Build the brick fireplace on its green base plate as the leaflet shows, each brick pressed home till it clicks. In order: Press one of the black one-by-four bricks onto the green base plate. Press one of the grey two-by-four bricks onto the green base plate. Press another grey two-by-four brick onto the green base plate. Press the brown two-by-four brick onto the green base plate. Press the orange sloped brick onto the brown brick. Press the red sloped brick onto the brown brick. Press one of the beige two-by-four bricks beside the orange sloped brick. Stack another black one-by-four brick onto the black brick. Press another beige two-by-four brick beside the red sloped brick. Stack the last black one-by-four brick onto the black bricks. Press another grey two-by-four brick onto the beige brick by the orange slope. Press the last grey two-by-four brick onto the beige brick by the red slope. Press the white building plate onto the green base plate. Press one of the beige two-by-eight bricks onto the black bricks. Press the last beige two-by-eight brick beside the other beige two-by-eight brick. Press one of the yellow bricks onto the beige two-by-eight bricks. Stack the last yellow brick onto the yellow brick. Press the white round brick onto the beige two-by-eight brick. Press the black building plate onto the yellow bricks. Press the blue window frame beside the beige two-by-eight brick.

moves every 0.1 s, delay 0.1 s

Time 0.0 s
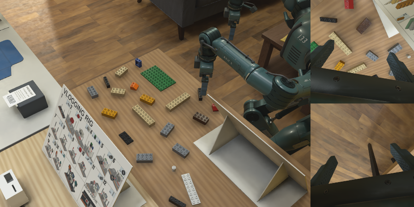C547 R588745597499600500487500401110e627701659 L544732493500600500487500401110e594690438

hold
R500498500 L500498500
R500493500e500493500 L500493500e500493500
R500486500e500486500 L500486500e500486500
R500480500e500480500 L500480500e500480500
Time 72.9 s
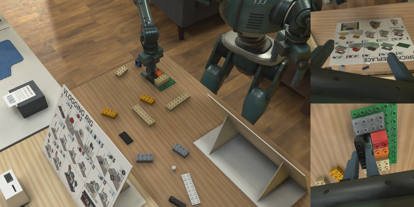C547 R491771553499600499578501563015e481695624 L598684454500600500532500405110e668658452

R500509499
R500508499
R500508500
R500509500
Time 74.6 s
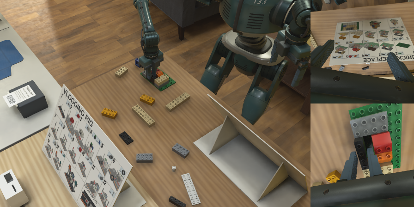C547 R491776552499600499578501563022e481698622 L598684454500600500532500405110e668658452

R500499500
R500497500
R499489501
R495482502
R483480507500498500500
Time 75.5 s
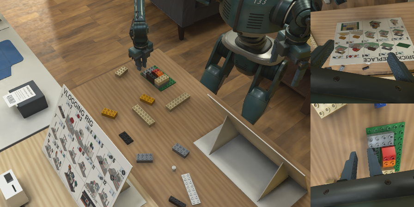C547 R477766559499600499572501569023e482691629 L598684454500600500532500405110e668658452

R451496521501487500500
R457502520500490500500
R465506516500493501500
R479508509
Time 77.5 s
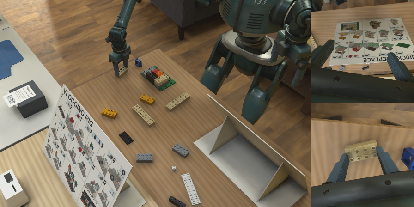C547 R454780568499600500558500581057e482692628 L599684454499600500532500405110e668658452

hold
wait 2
R507492500
R517482500500502500500
R532474499500507500500
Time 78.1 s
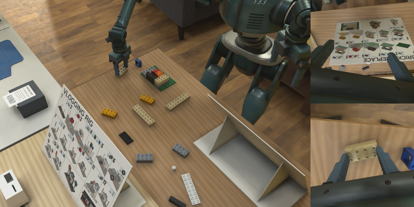C547 R455779568499600500558500581057e482692629 L598684454500600500532500405110e668658452

R546473498500512500500
R554475497500515500500
R555479497500516499500
R547489498500512499500
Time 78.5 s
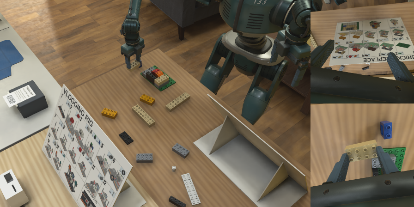C547 R473768567498600500570501571057e485687635 L599684454500600500532500405110e668658452

R535499499500506499500
R520504499
R507504499500501499500
hold
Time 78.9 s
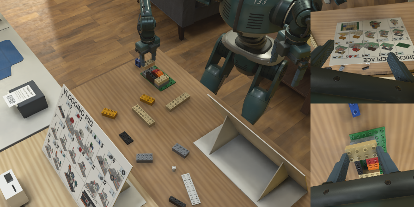C547 R488766566499600500578501563057e485687636 L598684454500600500532500405110e668658452

hold
hold
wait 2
R501505499
R501510498501500501500
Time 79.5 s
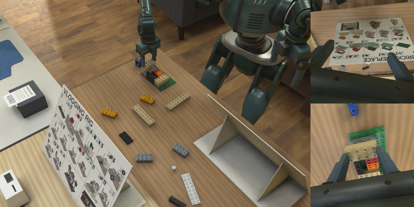C547 R488767566499600500578501563057e485687636 L598684454500600500532500405110e668658452

R501511498
R501509499
R501508500
R500508500
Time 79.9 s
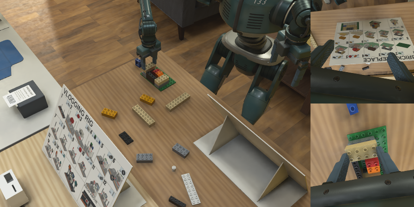C547 R488771565498600501578501563057e484690634 L598684454500600500532500405110e668658452

R500509500
R500510500
R501514500
R501519500
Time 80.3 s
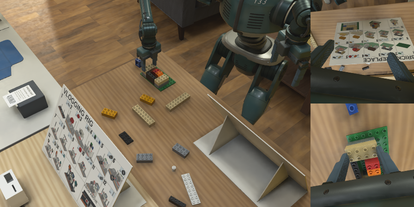C547 R488773565498600501578501563057e484690633 L599684454499600500532500405110e668658452

R501518500
hold
hold
hold
R501509500
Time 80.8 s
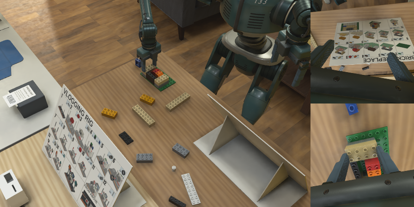C547 R488774565498600501578501563057e484691633 L599684454499600500532500405110e668658452

R501502500
R501500500
R500500500500500499510
R500500500500500499505
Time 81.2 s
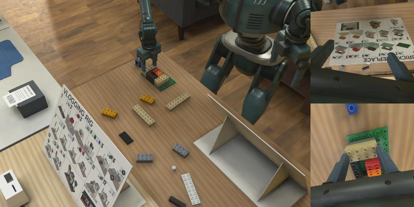C547 R488774565498600501578501563057e484691633 L598684454500600500532500405110e668658452

hold
R500500500
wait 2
R500497500
R499487501
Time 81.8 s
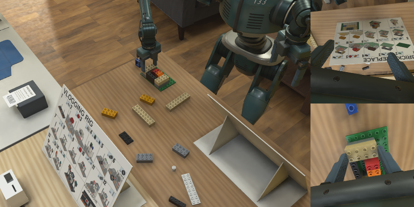C547 R488774565499600501578500563062e484691633 L598684454500600500532500405110e668658452

R497478502
R492477506
R488483510499500500540
R489496509499500500540
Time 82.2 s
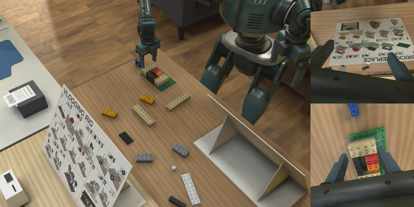C547 R487766567499600501578500563062e485687636 L599684454500600500532500405110e668658452

R494509506500500500540
R498510503501500500538
R499504500
hold
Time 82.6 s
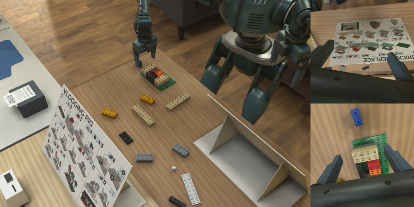C547 R484767569499600501578500563090e487686638 L598684454500600500532500405110e668658452

hold
hold
hold
B500500498
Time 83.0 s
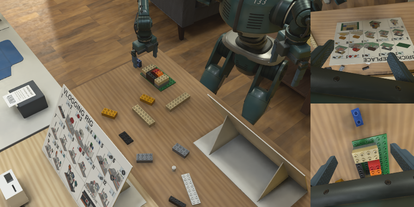C547 R484767569499600501578501563110e487686638 L598684454500600500532500405110e668658452

B499502492
B497504484
B495507474
B493509465
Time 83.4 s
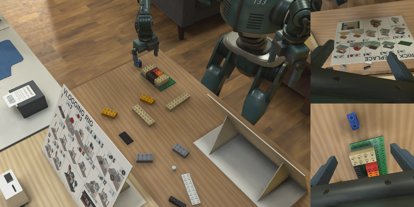C547 R485767573499600501580500560110e489686641 L596684454500600500529500404110e667658451

B492511457
B491513450
B490515443
B489516437
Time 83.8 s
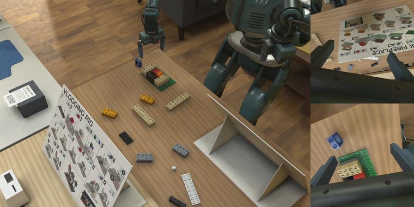C547 R493767588499600501587501549110e504686653 L587684455500600500516500401110e657658443

B488517431
B488519426
B487520423
B486521419
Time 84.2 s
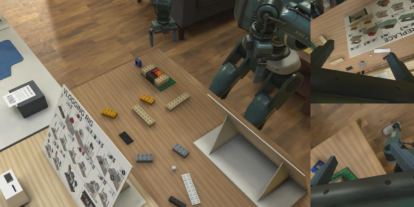C547 R508767609499600501595501530110e532686670 L573684460500600500495500400110e640658433

B486521417
B486522416
B486522417
B486522417
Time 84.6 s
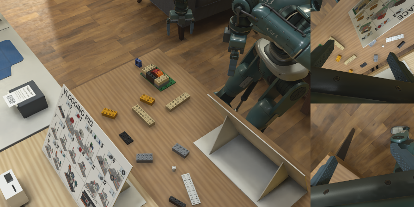C547 R532767628499600501600501506110e570686682 L559684468500600500471500404110e617658426

B486521419
B487520421
B487519425
B488518429
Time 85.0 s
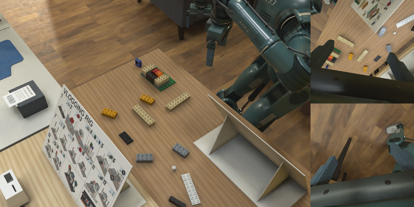C547 R559767641500600501598501482110e609686684 L547684479500600500449500414110e594658425

B489517435
B490515441
B491513448
B492511455
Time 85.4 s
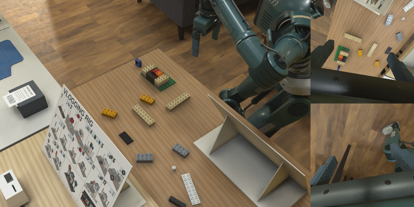C547 R582767646500600502593501464110e640686679 L539684490500600500434500425110e574658428

B493509464
B495507472
B496505481
B498503490
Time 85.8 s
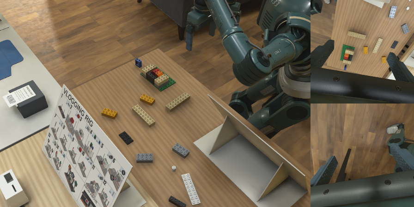C547 R594767648500600502589501455110e657686674 L536684496500600500427500432110e564658431

hold
hold
hold
hold
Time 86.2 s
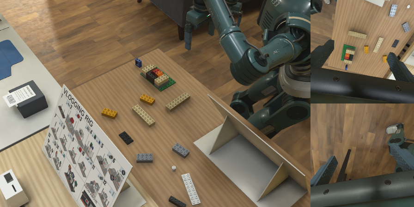C547 R595767648500600502589501454110e660686673 L536684496500600500426500433110e562658432

hold
L498509488500500500460
L495519475500499500460
L493529461500498500460
L491534454500498500460
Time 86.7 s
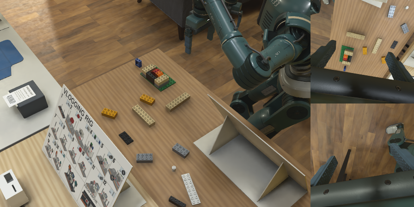C547 R595767648500600501589501454110e660686673 L535687492500600500426500432098e565661428

L491537451500498500460
L491537451500497500460
L491537451499496500460
L491537450499496500500
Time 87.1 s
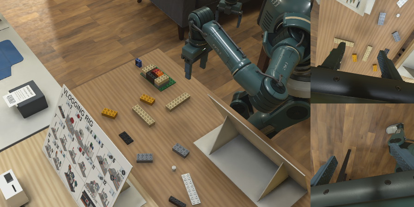C547 R595767648500600501589501454110e660686673 L531703472500600501429501430062e578674418

L491537450500496500500
L491537450500496500500
L490536450499495501500
L490537451499495501500e518510496
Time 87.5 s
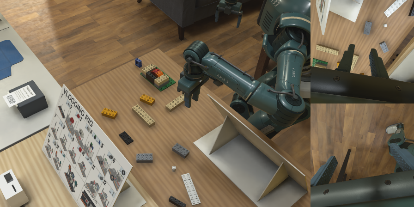C547 R595767648500600502589501454110e660686673 L527718451501600501433501426031e590681413

L491537451499495500500e513508498
L490537451500495500500e508506499
L490536451500496501500
L490537451499496501500
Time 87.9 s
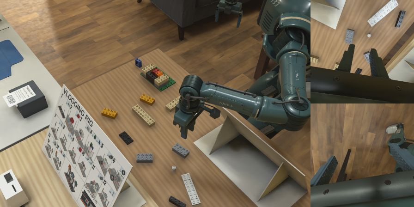C547 R595767648500600502589501454110e660686673 L523734429501600501438501421031e596684412

L490536451499496501500
L489537451500496501500
L490539453500497500500
L490541457500498500500
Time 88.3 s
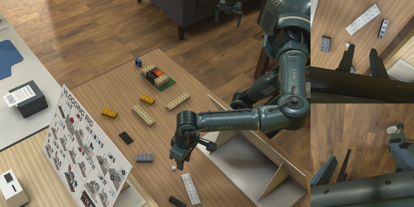C547 R595767648500600502589501454110e660686673 L519750408500600501443501418031e593683412

L492542467499498501500
L493539478
L495527490
L497514497
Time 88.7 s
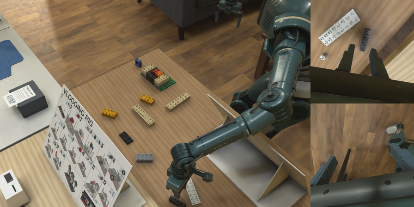C547 R595767648500600502589501454110e660686673 L516768394501600500445501416031e580681416

L499505500500499501500
hold
hold
hold
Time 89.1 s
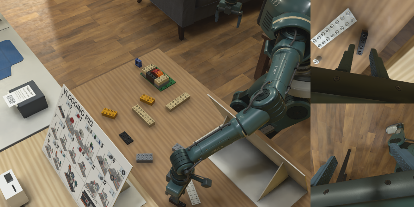C547 R595767648500600502589501454110e660686673 L516771393500600500446500416031e578682418

hold
L498510501
L496520502500501500500e488509508
L497526501
L499526500
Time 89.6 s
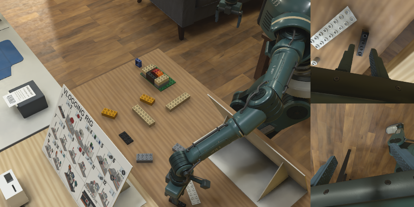C547 R595767648500600502589501454110e660686673 L515775394500600500445500416031e575684419

L500518500
L500510500
L500503500
hold
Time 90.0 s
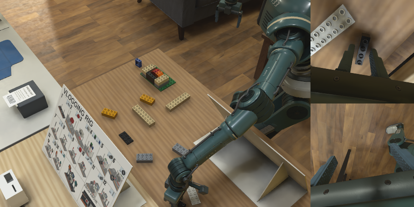C547 R595767648500600502589501454110e660686673 L515784393500600500445500416031e571688422

hold
L500500500500501500476
hold
hold
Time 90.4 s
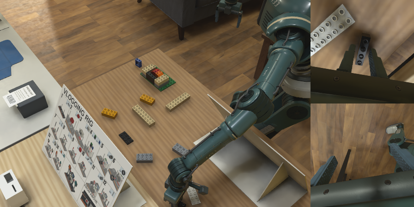C547 R595767648500600502589501454110e660686673 L515784394500600500445500417024e571688422

hold
hold
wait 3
L499489507
L497478517
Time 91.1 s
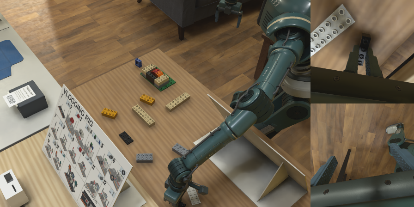C547 R595767648500600502589501454110e660686673 L515784394500600500444500417014e571688422

L495477535500501500500
L492484551500502500500
L490490560500502500500
L490493563500502500500
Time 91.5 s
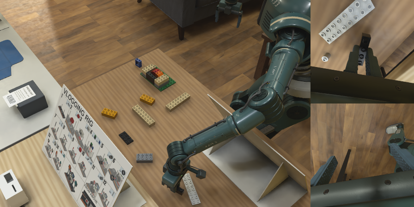C547 R595767648500600502589501454110e660686673 L512776407499600500443500418014e577683418

L490494564500503500500
L491495563500503499500
L490495563501504499500
L490495563501504500500
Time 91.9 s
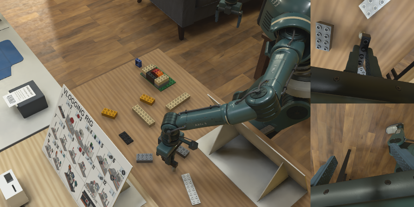C547 R595767648500600502589501454110e660686673 L509773434500600499440499420014e574682420

L491495563500504500500e474498517
L491495563500504500500e473497520
L490494563501505500500e469498525
L490495563501505500500
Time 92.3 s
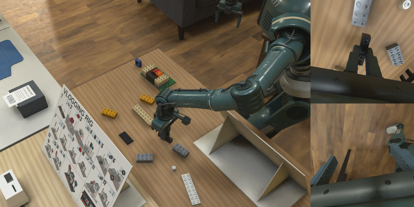C547 R595767648500600502589501454110e660686673 L505770461500600499435499424014e563682427

L490494563500505500500
L490495563500504500500
L490495563501504500500e471498538
L490495563501504500500
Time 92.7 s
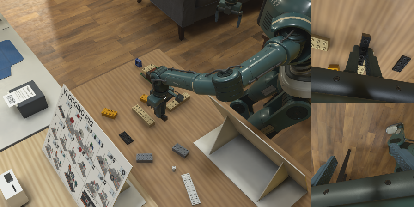C547 R595767648500600502589501454110e660686673 L501768488500600499430500428014e550682440

L490493563500504501500
L491494563500504500500
L490495562500503500500
L490496562500503500500e485503553
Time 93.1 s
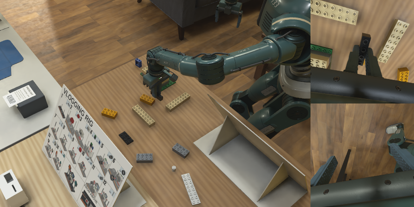C547 R595767648500600502589501454110e660687673 L497766514500600500426500433014e540682459

L490496563e489503556
L491498561500502501500e493505558
L493505551500502501500
L494510537
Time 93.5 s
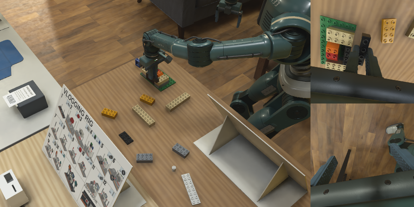C547 R595767648500600502589501454110e660686673 L493764541500600499424500435014e535684484

L497510519
L498505506501500500500
hold
hold
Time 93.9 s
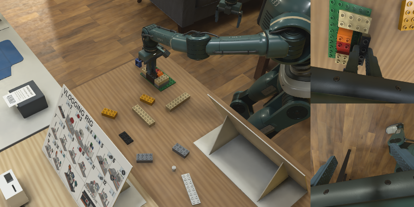C547 R595767648500600502589501454110e660686673 L492768551500600500423500436014e535688495

hold
L500500500
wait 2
L500500503500501501500
L499500506
L499503505
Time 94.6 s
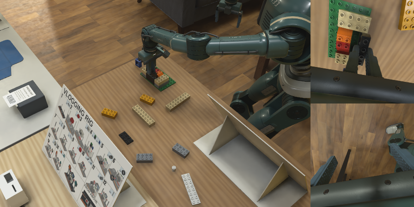C547 R595767648500600502589501454110e660686673 L492768551500600500423500436014e535688495

L500508501500500501500
L500509500
L500508499
L500508500
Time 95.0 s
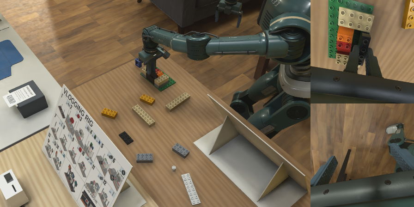C547 R595767648500600502589501454110e660686673 L492770553498600500423499437014e536690496

L500510500
L500512500
L500514500
L501515500
